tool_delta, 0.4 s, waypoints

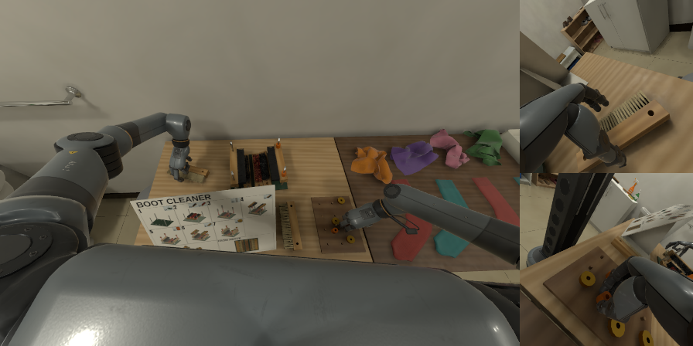R 358 714 164, 0 100 1, -98 0 -20, 9, tips 17 33 123, 25 60 124, 6 58 125, -13 40 61. L -347 693 422, 3 99 10, 28 -10 96, 86, tips 17 5 124, 28 -98 125, 6 -98 125, -13 -40 67. Base. Head 4 60. Camera 741, 0 87 50, 100 0 0

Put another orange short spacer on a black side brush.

R498502474500500505491t502516495i499490497m500492496r500501497 L500500500500500500501t500500500i500500500m500500500r500500499
